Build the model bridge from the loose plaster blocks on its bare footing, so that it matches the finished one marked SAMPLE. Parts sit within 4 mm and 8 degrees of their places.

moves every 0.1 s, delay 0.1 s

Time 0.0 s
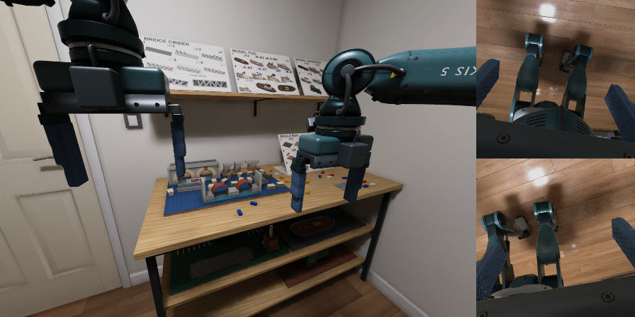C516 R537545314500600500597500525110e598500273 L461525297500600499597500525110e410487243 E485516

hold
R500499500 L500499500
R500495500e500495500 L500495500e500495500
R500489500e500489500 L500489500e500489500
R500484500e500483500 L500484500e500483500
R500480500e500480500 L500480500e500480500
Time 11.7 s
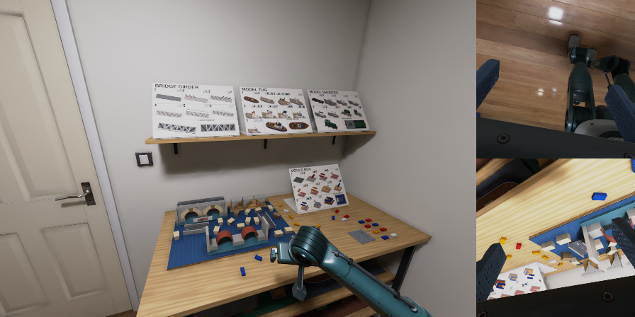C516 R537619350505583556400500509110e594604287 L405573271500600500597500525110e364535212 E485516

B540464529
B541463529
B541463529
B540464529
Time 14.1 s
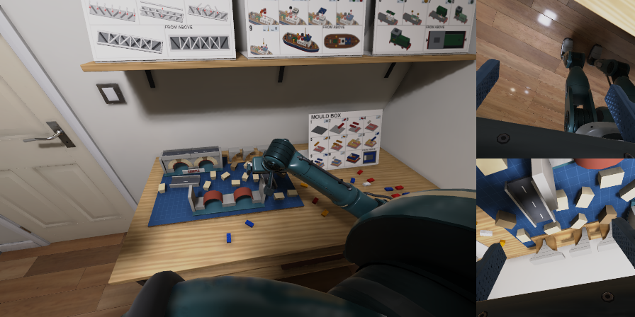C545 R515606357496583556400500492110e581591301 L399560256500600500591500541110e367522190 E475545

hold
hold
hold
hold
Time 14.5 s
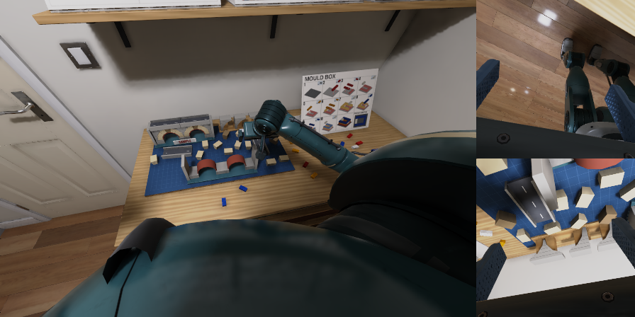C550 R511604358494583556401500489110e579589304 L398558255500600500590500544110e368520187 E474550

hold
R509503501504500501460
R520507502509500501460
R532511502515500502460
R540515503519500502460
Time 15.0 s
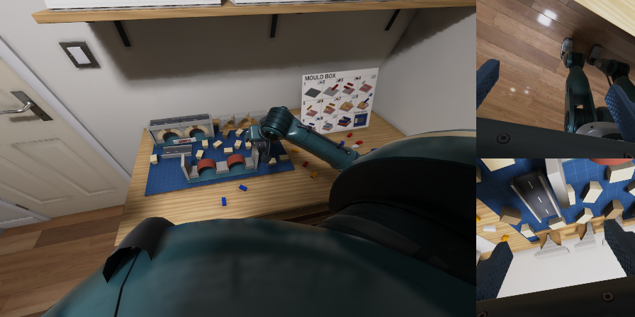C550 R517606359493578563401500490090e585588301 L398558255500600500590500544110e368520187 E474550

R543519504521500502462
R542522504521499503500
R539528503521499503500
R537534503519499503500
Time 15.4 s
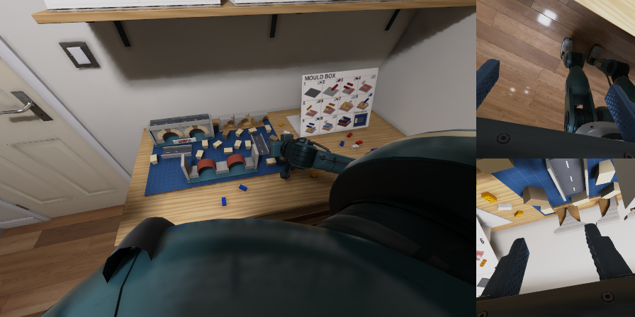C550 R535615361491555583401499489054e606576285 L398558255501600500590500544110e368520187 E474550

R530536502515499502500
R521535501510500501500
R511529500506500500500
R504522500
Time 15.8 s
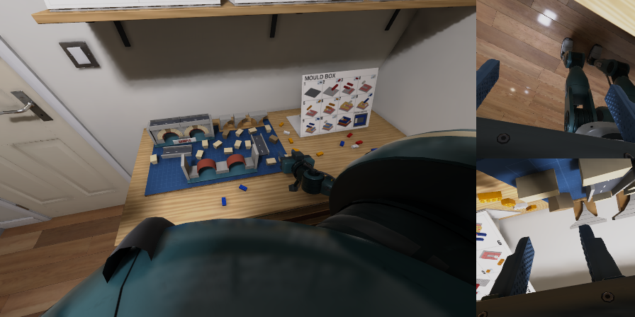C550 R547631361489537592401499488048e608582267 L398558255500600500590500544110e368520187 E474550

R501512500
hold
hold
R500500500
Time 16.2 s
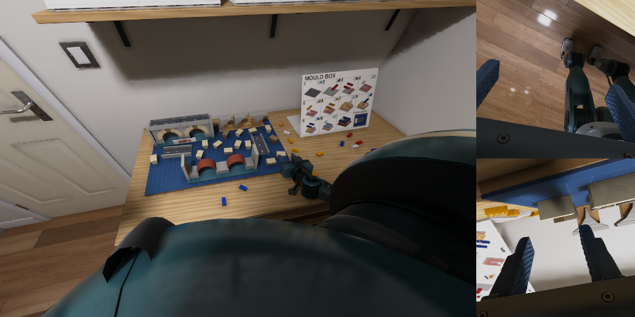C550 R547635361489537592401499488048e606584266 L398558255500600500590500544110e368520187 E474550

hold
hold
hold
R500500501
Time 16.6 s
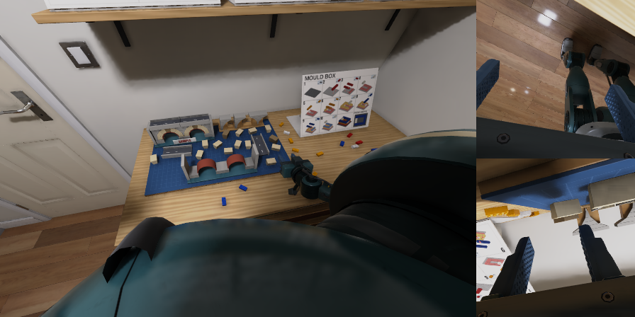C550 R547635361489537592401500488048e606584266 L398558255500600500590500544110e368520187 E474550

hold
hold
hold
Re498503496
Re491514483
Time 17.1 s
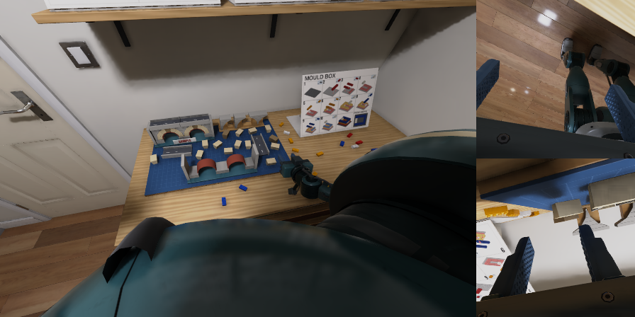C550 R547635361489537592401500488048e606584266 L398558255500600500590500544110e368520187 E474550

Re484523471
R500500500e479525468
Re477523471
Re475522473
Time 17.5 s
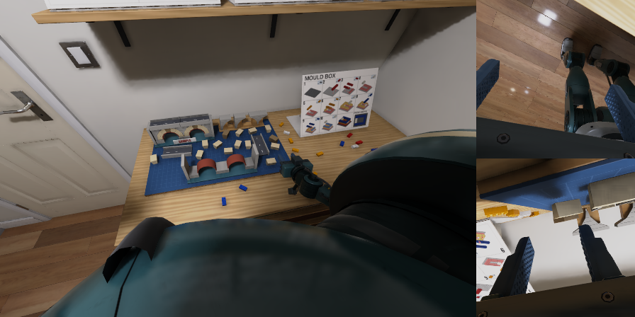C550 R547635361489537592401500488048e600592257 L398558255500600500590500544110e368520187 E474550

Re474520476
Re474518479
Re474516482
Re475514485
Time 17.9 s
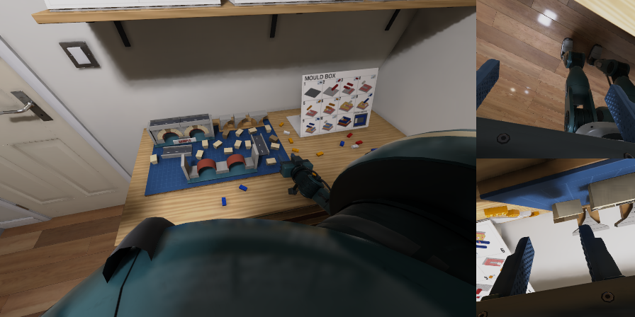C550 R547635361489537592401500488048e590600246 L398558255500600500590500544110e368520187 E474550

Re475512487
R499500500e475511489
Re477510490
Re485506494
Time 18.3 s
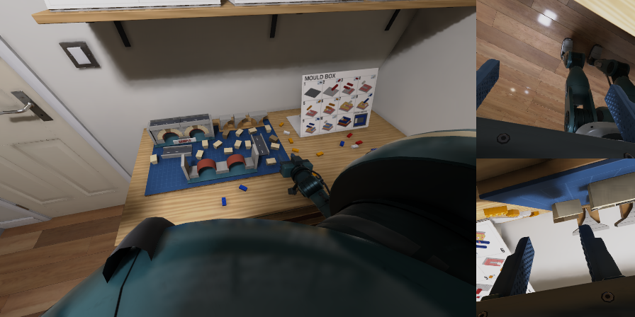C550 R547635361489537592401500489048e579606241 L398558255500600500590500544110e368520187 E474550

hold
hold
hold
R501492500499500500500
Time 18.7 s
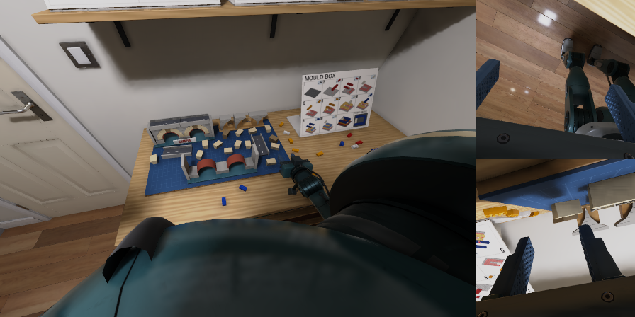C550 R547635361489537592401500489048e575607239 L398558255500600500590500544110e368520187 E474550

R502482501e517493506
R506471503497502500500
R511465505494504500500
R518462508490506500500
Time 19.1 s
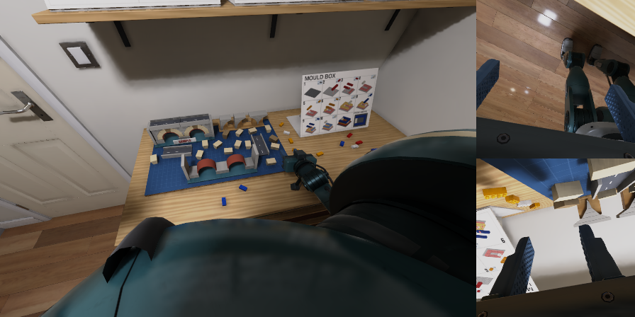C550 R549625362491540591400499491048e581605242 L398558255500600500590500544110e368520187 E474550

R523463511487508499500e527487536
R525469512486509499500e520489539
R524478511486508500500e515489536
R519486509489507500500
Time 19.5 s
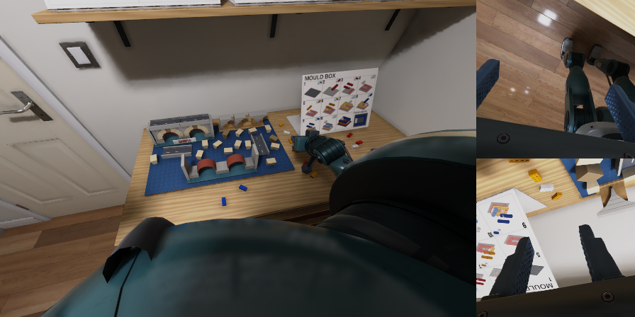C550 R560610367502558581400499504048e594598259 L398558255500600500590500544110e368520187 E474550

R514491506493505500500
R507496503
R503499501499501500500
hold
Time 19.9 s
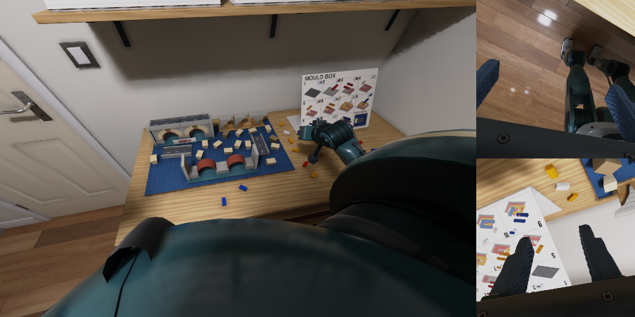C550 R564608369506563577400499508048e595596264 L398558255500600500590500544110e368520187 E474550

hold
B501500500
B504504500
B509510501
B515518501
